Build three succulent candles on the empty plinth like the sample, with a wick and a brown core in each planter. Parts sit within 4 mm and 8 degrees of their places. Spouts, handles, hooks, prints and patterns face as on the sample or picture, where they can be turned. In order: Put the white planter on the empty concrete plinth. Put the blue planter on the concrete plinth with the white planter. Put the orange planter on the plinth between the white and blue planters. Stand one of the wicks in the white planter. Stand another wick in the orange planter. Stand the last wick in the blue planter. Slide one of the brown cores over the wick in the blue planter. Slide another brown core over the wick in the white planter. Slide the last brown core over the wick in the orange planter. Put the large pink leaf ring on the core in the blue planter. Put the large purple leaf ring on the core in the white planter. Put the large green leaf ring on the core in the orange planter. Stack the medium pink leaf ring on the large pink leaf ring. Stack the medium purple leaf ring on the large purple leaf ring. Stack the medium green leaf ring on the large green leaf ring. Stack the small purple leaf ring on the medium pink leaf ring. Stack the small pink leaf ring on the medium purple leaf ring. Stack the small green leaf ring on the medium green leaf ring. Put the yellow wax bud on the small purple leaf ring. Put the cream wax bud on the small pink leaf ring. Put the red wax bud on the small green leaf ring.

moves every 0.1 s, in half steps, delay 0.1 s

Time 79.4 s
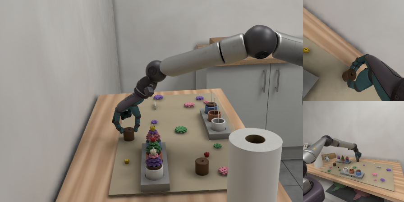C521 R469632527500600500400500499033t515521624i524570625m507570625r490540558l479540553e578554504

R545450504r500501499l500501498
R578442505e550418470
R609444505e567398465
R628448504t500511498r500501499e579392470
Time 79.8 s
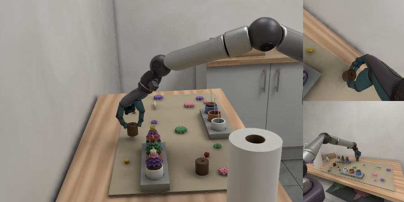C521 R475626527500600500400500499034t515521625i524570625m507570625r490541557l478542551e582546502

R634450504t501512498i499494499e586390480
R636452504t501513497m499495498r500502499e590396489
R637450506t501514497e595400496
R635450506i499493498e598406502
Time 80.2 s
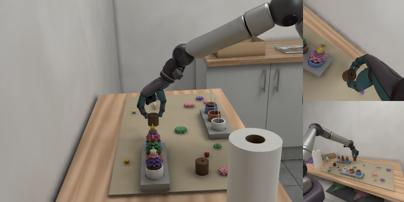C521 R495618527499600500400499499033t515522624i524570626m506570625r490542556l478542550e595528498

R635450506e604412508
R635452506e610418515
R635452508e616422522
R637450506e622426528
